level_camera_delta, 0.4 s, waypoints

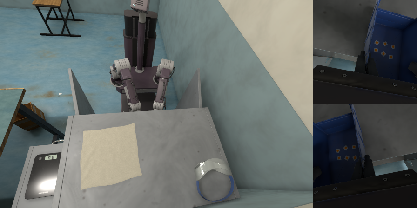R -5 1003 308, 8 89 -45, -99 2 -14, 3. L 137 1003 329, 4 89 -46, -99 -3 -14, 3. Camera 1570, 12 86 50, 99 -14 0

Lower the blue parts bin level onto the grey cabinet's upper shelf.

R509501431499500499497 L510501431498500500497
